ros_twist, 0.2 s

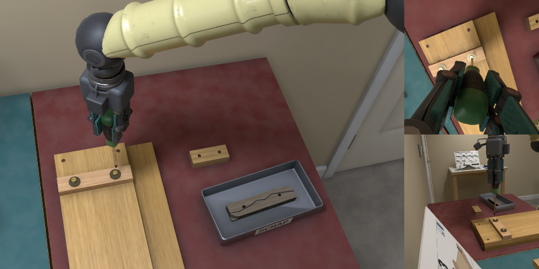R 807 12 245, 1 0 -100, -88 -47 -1, 27. Base. Camera 274 316 1099, 39 -41 -82, -64 -77 8

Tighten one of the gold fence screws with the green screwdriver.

twist: {linear: {x: 0.003, y: 0.000, z: 0.001}, angular: {x: -0.03, y: -0.01, z: 2.07}}
gripper: {position: 0.018}
cmd_vel: {linear: {x: 0.000, y: 0.000}, angular: {z: 0.00}}
